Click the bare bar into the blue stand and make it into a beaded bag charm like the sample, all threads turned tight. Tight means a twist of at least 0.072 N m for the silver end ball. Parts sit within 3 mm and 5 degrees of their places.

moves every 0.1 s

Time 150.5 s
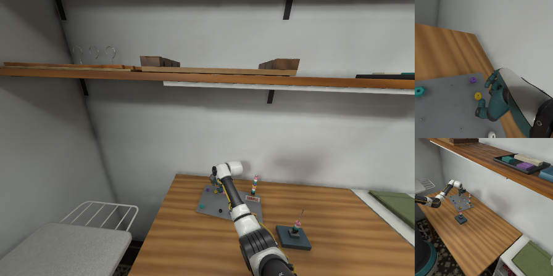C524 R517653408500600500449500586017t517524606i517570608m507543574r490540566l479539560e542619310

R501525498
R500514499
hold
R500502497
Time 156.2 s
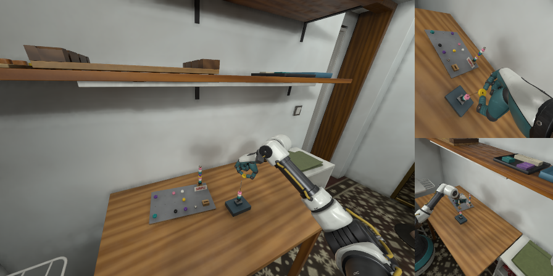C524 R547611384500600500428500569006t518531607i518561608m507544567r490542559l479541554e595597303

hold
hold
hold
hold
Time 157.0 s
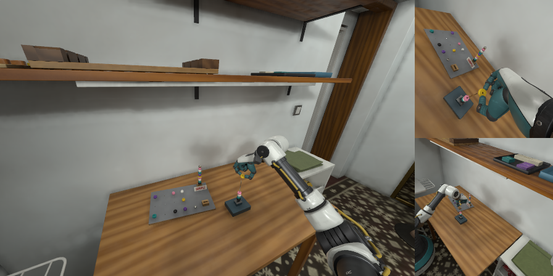C524 R546613386500600500427500569006t518531607i518561608m507544567r490542559l479541554e591600304

R497502503
R498500501
hold
hold
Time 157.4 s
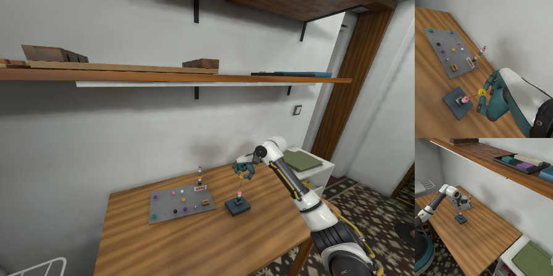C524 R545613387500600500427500568006t518531607i518561608m507544567r490542559l479541554e588602305

R499500498497500497500
R499502498494500493500
R498503498493500492500m500500501r500499501l500499501
R498503497493500492500t500502499i500496498
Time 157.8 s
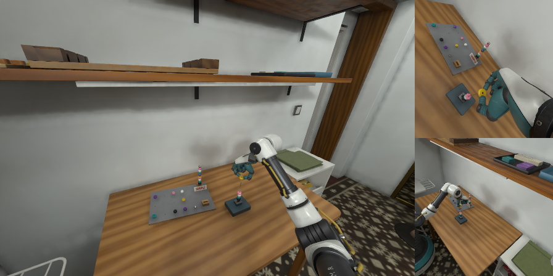C524 R545615386508599492428511568006t518531607i518561608m507544567r490541560l478540554e580605309

R499502497m500501500r500500499l501500500
R500502497r500500499
R501501498500500499500i501497499
Rr500500501
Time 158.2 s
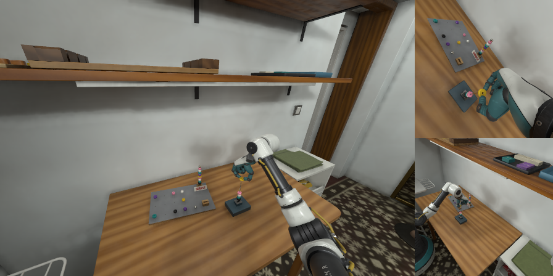C524 R545616386512599489428516568007t518531607i518561608m507544567r490541559l479540554e576606310

Rl500500501
Rm500499501
hold
hold
R500499498
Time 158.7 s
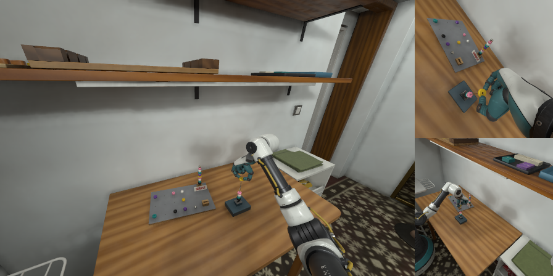C524 R545617386512599489428516568006t518531607i518561608m507543568r490541560l479540555e576606311

R499501498
R499503498
R499503498
R499503498
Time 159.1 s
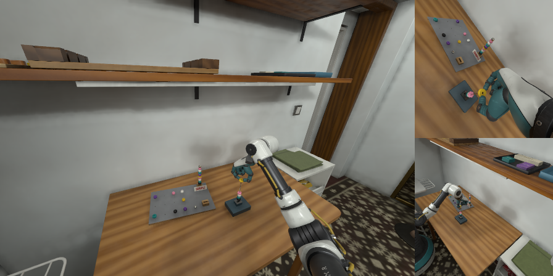C524 R545618386512599489428516568006t518531607i518561608m507543568r490541560l479540555e576607310

R500502499
R500502499
hold
hold
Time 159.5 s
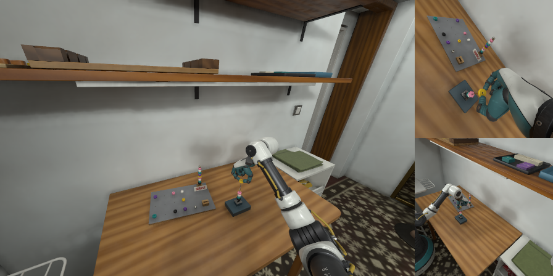C524 R545620386512599489428516568006t518531607i518561608m507543568r490541560l479540555e577607309

hold
R499504499499500502500
R500510499497500504500
R500513499494501507500
R500513499492502510500
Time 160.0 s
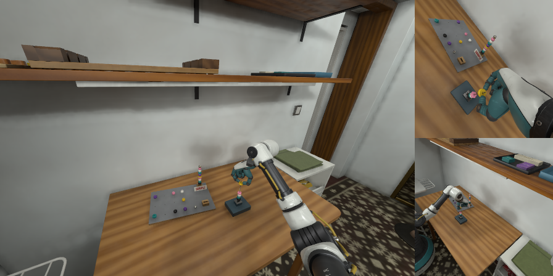C524 R545624386506599485428515567006t518531607i518561608m507543568r490541560l479540555e578607309

R500513499491502512500
R500514499491502512500
R499513499494502508500
R499514499
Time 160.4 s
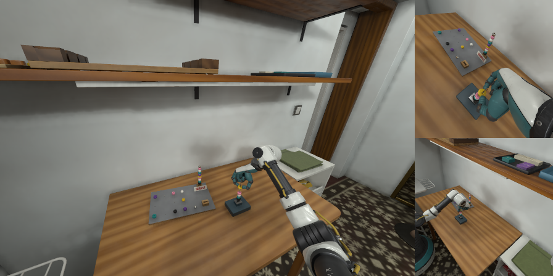C524 R545630385491596473427512568006t518531607i519561608m507543568r490541560l479540555e579606309

R499514499
R499513499
R499508499
hold
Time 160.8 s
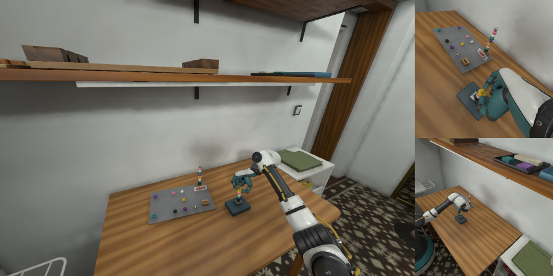C524 R545635385491596473428512568006t518531607i519561608m507543568r490541560l479540555e579608308

hold
hold
hold
Rt500501499i500499499
Rt499500500i500499500
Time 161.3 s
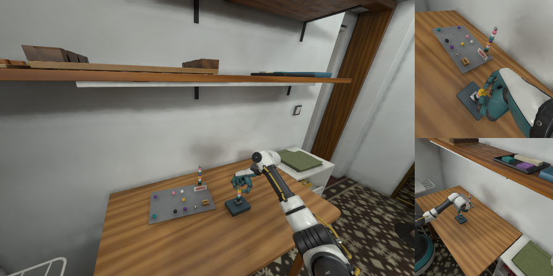C524 R545635385491596473428512568006t518531607i518561608m507543568r490541560l479540555e579608308

Rt500498500i500502500
Rt500495501i500504500
Rt499493501i499507500m500500502r500500501l500500501
Rm500500504r500500502l500499502
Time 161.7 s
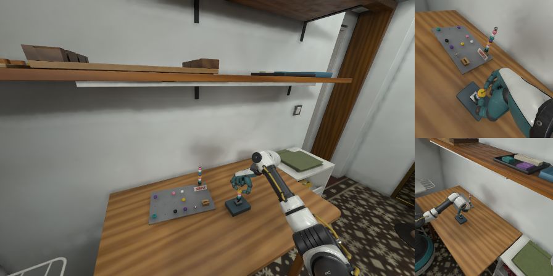C524 R545635385491596473428512568015t517525607i518566608m507543569r490541561l479540555e579608307

Rt499499499m500500505l500498503
Rr500500502
R501494499t500502499m499500502r500500502l500500502
R503488499r500500502
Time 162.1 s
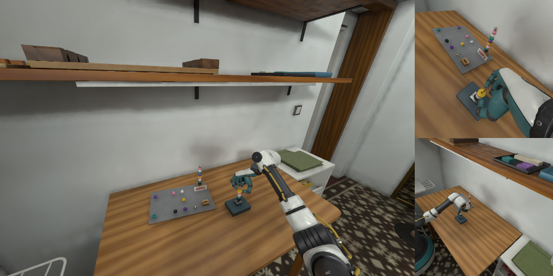C524 R545634385491596473428512568015t517525606i517568608m506543573r490541564l478539558e579608307

R506475499m500500501r500500502l501500502
R509460499
R505450498r500499501
R495449497r500499501
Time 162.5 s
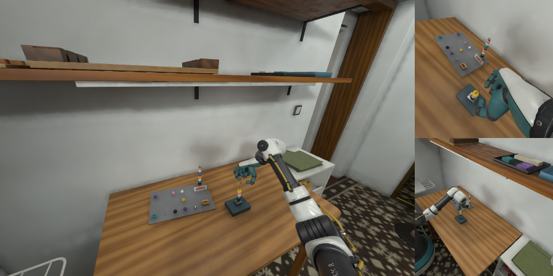C524 R547618385491596473428512568015t517526606i517568608m507543574r490541565l479539560e580602310

R479459496
R461476495501499501500
R449490494501499502500
R447497493502500502500
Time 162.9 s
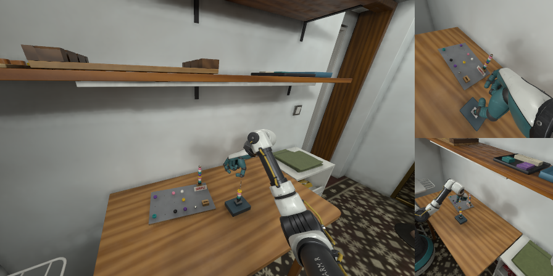C524 R531610384489596474427510568015t517526606i517568608m507543574r490540566l479539560e571603315

R448504493
R450512493502500502500
R453520494502500502500
R457529494502500502500
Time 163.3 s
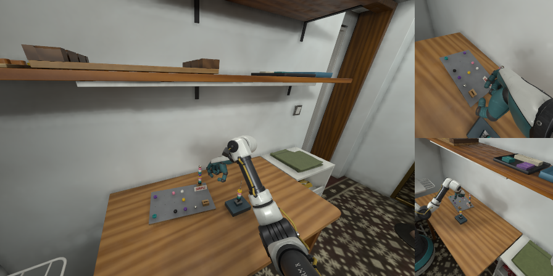C524 R511617382487596477427507568015t517526606i517568608m507543574r490540566l479539560e556611314

R460533494502500502500
R462536494502500502500
R463536495502500502500
R462537494502500502500
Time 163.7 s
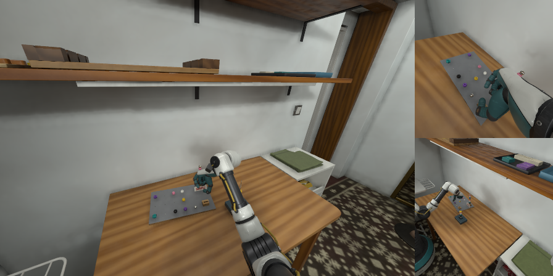C524 R496632380484596479427503568015t517526606i517568608m507543574r490540566l479539560e544621308

R463536494503500502500
R464536495
R470534496
R481527497
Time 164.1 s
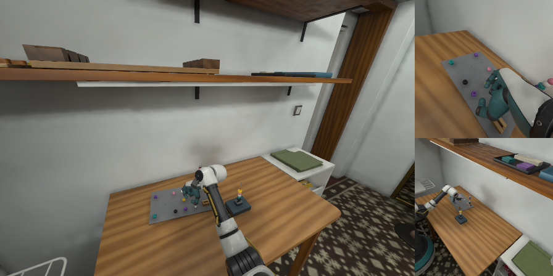C524 R482647378483597480427501568015t517526606i517568608m507543574r490540566l479539560e532627302

R492518498
R498510498
R500504498
hold
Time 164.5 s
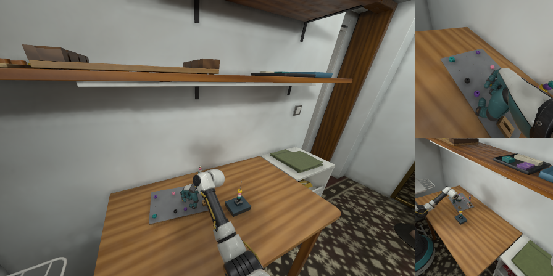C524 R481652378483597481427500568015t517526606i517568608m507543574r490540566l479539560e531629300

R499498499
hold
hold
R494510496
R489521493
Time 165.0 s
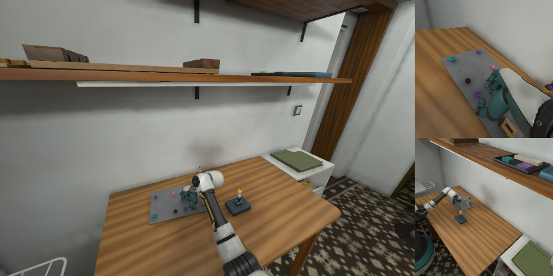C524 R480655377483597481427501568015t517526606i517568608m507543574r490540566l479539560e530629299

R490522493
R496512497
R500505499
hold
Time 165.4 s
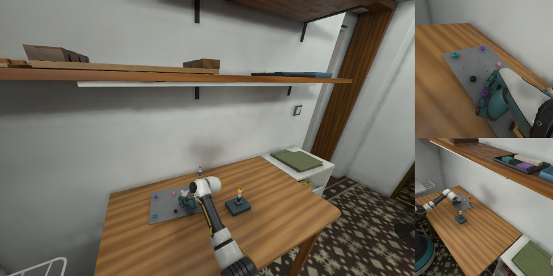C524 R478660377483597481427500568015t517526606i517568608m507543574r490540566l479539560e529631297

R500499499
hold
hold
Rt500505500i500495500
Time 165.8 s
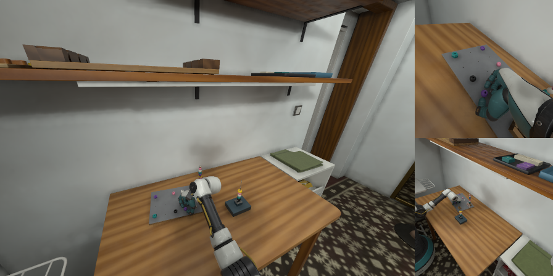C524 R478660377483597481427500568015t517526606i517568608m507543574r490540566l479539560e529631297

hold
Ri500495500
Ri500495500
Ri501495500
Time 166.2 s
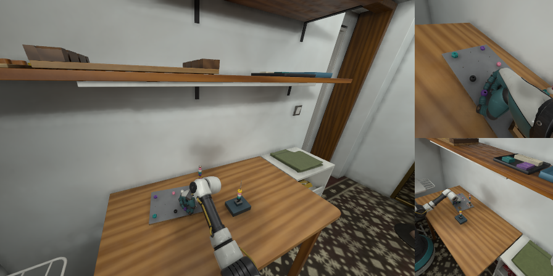C524 R478660377483597481427500568007t517530606i518562608m507543574r490540566l479539560e529631297

Rt500496500i501495500
Rt500499500i500499500
Rt500502499i500498499m500500499r500500499l500501499
Rt500507498i500497498m500500497r500500497l500500497
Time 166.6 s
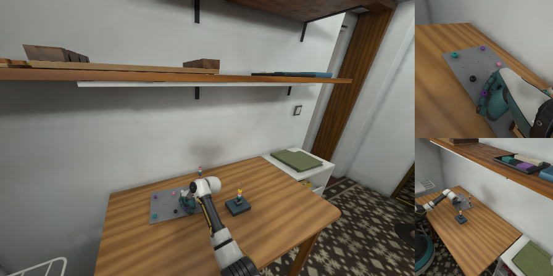C524 R478660377483597481427500568006t517530606i518560608m507543574r490540565l479539559e529631297

Rt501506498l501500497
R500498499t501506498i501495498m500500497r500500497l501500497
R500494499m500500497r500500497l501501497
R500489499i501494498m500500497
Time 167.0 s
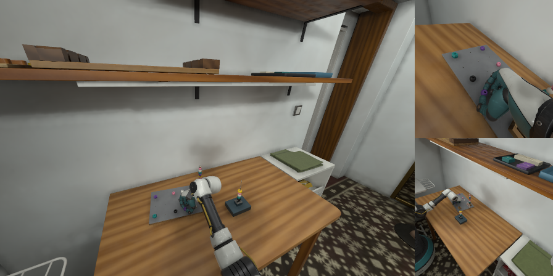C524 R478659377483597481427500568004t518532606i518560608m507543569r490540561l479540555e529631297

R501479499t500502499i501495498m500500497r500500497l500500498
R506471499t499500500i500497499m500500497l500500498
R517463501m500501498r499501499l500501499
R527460503l500501500
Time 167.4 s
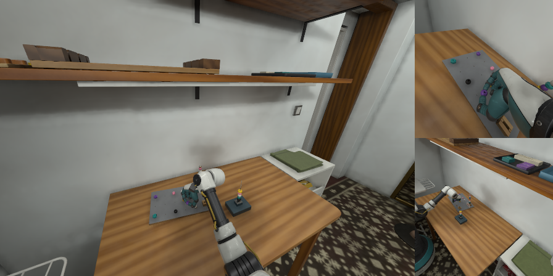C524 R483647377483597481427500568005t518532607i518560608m507544566r490541559l479540553e531629299

R534459505500500501500t500502499i501496498m500500501
R536460505
R536461504500501500500
R535461504t500501499
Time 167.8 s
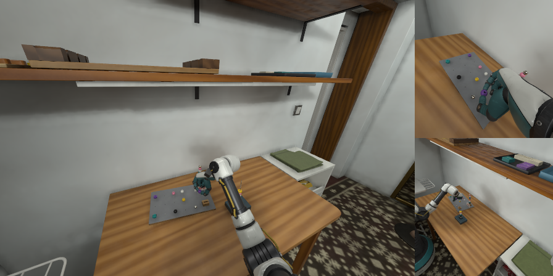C524 R498631380482597482427500569005t518532607i518560608m507544567r490541559l479540554e544624306

R536461504r500500501
R538462505
R540467505l500500501
R543472505
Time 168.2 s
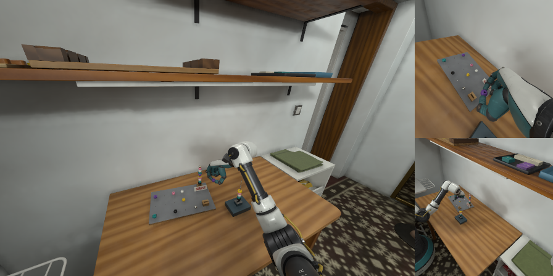C524 R514617382482597482428500569005t518532606i518560608m507544567r490541560l478540554e560615311

R547482506
R550490506
R551496506
R549497506500501500500
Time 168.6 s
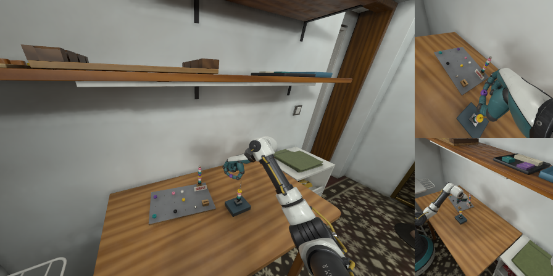C524 R534614386482597482427500569005t518532606i518560608m507544567r490541560l478541555e577605311

R541497505
R531498503
R519499502
R511498501
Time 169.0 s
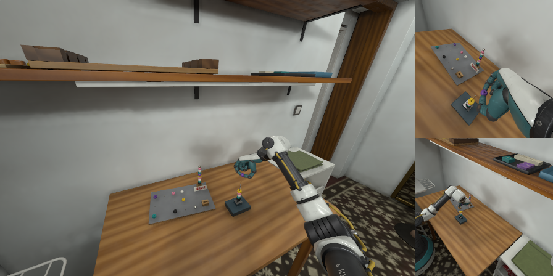C524 R546614388482597482428500569005t518532606i518560608m507544567r490541560l478541555e585599309

R504498499
R501498498
hold
R500498499
hold
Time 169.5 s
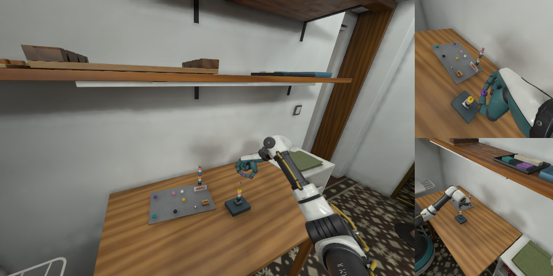C524 R547614388482597482428500569005t518532606i518560608m507544567r490541560l478541555e586599309

hold
R499498498
R496500495
R494502492
R493503490
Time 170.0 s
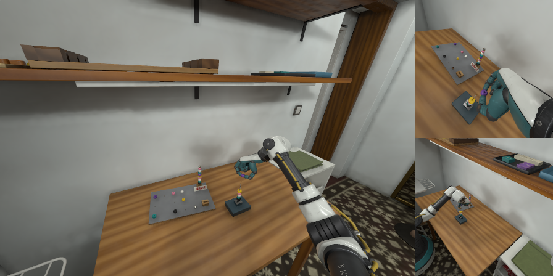C524 R546615387482597482428500569005t518532606i518560608m507544567r490541560l478541555e587599308

R494502491
R496502494
R498502497
hold
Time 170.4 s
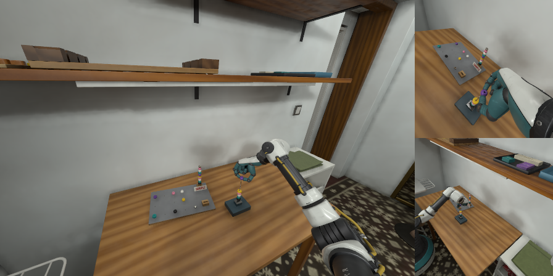C524 R544616385482597482428500569005t518532606i518560608m507544567r490541560l478541555e589600306

R499500499
hold
hold
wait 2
R499500498
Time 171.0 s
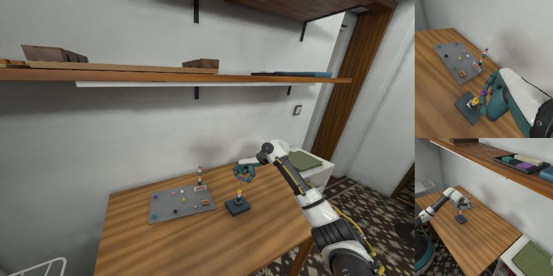C524 R544617385482597482428500569005t518532606i518560608m507544567r490541560l478541555e588600306

R499502498
R499503498
R500502498
R500502498
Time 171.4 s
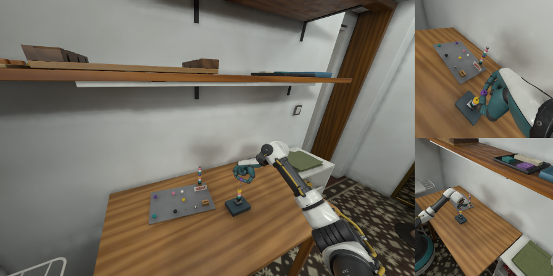C524 R544619385482597482428500569005t518532606i518560608m507544567r490541560l478541555e589600305

R500501498
hold
hold
hold
R499505499
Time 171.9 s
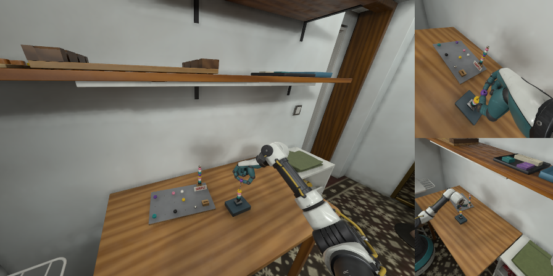C524 R544619384482597482428500569005t518532606i518560608m507544567r490541560l478541555e589601305

R499513499
R499523499
R499527499
R500524498
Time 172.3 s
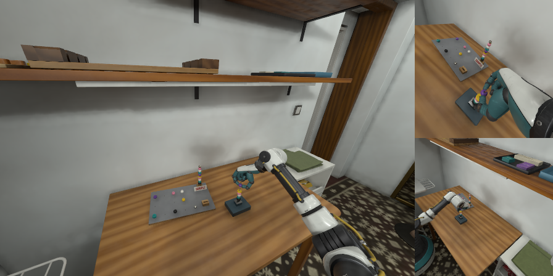C524 R544628385482597481428500569005t518532606i518560608m507544567r490541560l478541555e589604303

R500517498
R499508499501500500500
R499501499
hold
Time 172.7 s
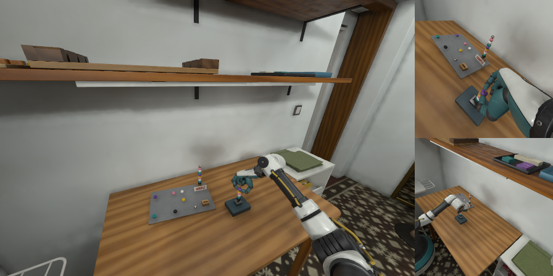C524 R544633385482597482428499569005t518532606i518560608m507544567r490541560l478541555e588606302

hold
Ri500498499
Rt500499500i500499500
Rt500497500i500502500
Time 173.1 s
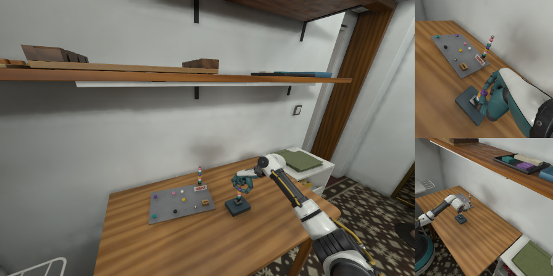C524 R544633385482597482428499569006t518531607i518560608m507544567r490541560l478541555e588606302

Rt500495502i500504500
Rt499493501i499508499m500500502r500500501l500500501
Rt499496499m500500504r500500502l500500502
Rt499499499m500500505r500500503
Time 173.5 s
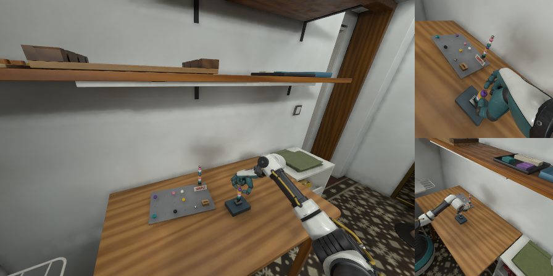C524 R544633385482597482428499569016t517525607i517567608m507544569r490541561l478540556e588606302

Rt500501499i500501500m500500504l500500502
R501495499m500500503r500500502
R504488499r500500502
R507474500l501500501
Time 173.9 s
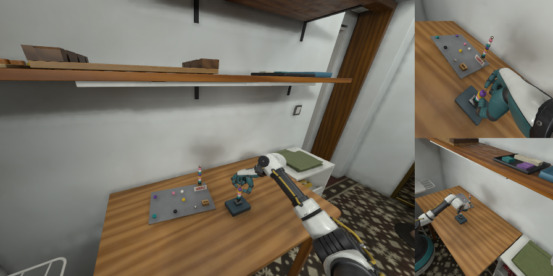C524 R545632385482597482428499569015t517526606i517568608m507544574r490541564l478540558e589605302

R510457500
R502448499r500499501
R486452496l500499501
R466466494
